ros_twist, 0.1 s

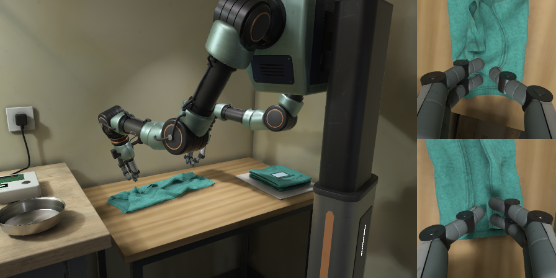R 551 -106 92, 14 37 -92, 98 -16 8, 5, tips 0 -11 144, 12 11 146, -12 12 146. L 563 187 105, 7 -33 -94, -98 15 -13, 6, tips 0 12 145, 12 -11 146, -12 -11 146. Base. Camera -364 858 520, 63 -74 -24, -76 -65 1

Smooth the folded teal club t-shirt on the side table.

right_twist: {linear: {x: -0.011, y: -0.030, z: -0.058}, angular: {x: -0.20, y: 0.03, z: -0.18}}
right_gripper: {position: 0.000}
right_thumb: {thumb_x: 0.000, thumb_y: 0.063, thumb_z: -0.019}
right_index: {index_x: 0.000, index_y: -0.040, index_z: -0.015}
right_middle: {middle_x: 0.000, middle_y: -0.031, middle_z: -0.016}
left_twist: {linear: {x: 0.013, y: 0.082, z: -0.060}, angular: {x: 0.28, y: 0.01, z: -0.03}}
left_gripper: {position: 0.006}
left_thumb: {thumb_x: 0.000, thumb_y: 0.000, thumb_z: 0.000}
left_index: {index_x: 0.000, index_y: 0.000, index_z: 0.000}
left_middle: {middle_x: 0.000, middle_y: 0.000, middle_z: 0.000}
cmd_vel: {linear: {x: 0.000, y: 0.000}, angular: {z: 0.00}}
